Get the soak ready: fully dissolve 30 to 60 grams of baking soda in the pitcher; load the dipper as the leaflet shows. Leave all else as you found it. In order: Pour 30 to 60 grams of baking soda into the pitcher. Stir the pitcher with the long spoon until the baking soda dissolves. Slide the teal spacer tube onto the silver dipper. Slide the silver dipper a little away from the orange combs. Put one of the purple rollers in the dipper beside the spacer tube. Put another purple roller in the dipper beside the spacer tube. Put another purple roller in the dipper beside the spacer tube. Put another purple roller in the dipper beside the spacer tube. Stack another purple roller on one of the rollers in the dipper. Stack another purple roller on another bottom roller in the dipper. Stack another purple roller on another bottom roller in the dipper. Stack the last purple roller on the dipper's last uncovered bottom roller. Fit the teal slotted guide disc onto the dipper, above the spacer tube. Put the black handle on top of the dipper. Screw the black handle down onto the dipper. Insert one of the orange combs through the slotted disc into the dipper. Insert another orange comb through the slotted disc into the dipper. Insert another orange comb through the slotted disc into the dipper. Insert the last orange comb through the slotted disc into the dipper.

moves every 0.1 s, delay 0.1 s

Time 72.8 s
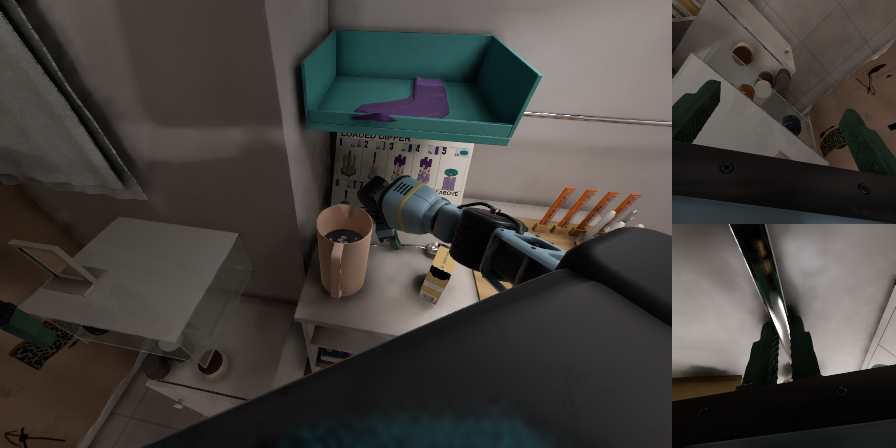C545 R545655380541591493518500598012e561580323 L384589278500600500407500463110e356548207

R500499500
R501494500
R502488500
R502485500e510492503
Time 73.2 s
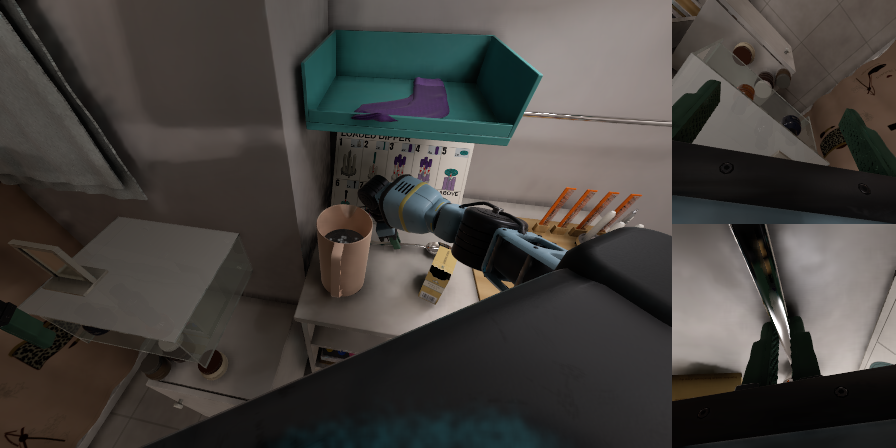C545 R545653380541591493518499598012e563580323 L384589278500600500407500463110e356548207

R503486499e510492503
R503489499
R502493499
R501497500
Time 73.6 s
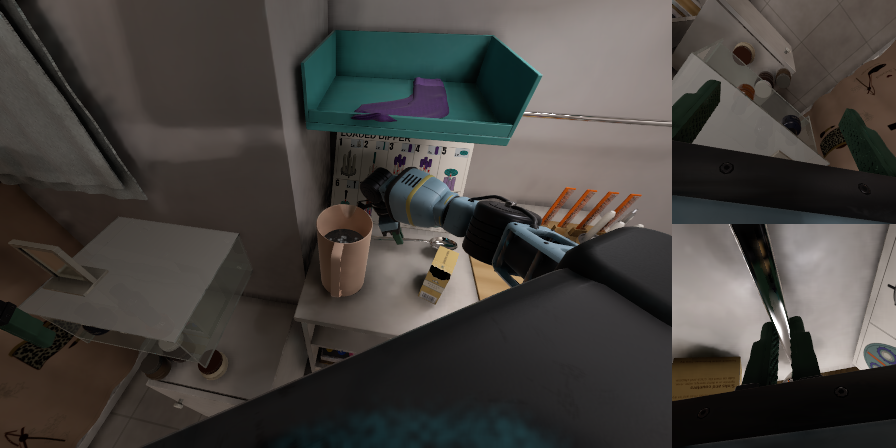C545 R546648380541591493518500598012e567577324 L384589278500600500407500463110e356548207

hold
R500499500
hold
hold
